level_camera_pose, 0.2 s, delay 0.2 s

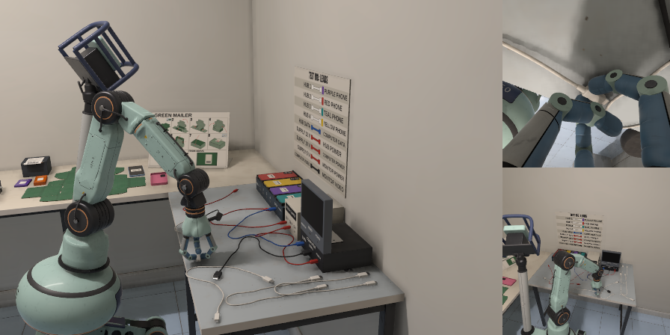R -182 701 1294, 0 100 1, 22 1 -98, 20, tips 0 28 103, 13 4 133, -12 2 133. Base. Camera 710, -1 30 95, 100 2 0
R454675573500600501522501402020t500500500i500500500m500500500 B500500500

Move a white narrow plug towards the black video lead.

R454678573500600501522501402006i488496493m512500494
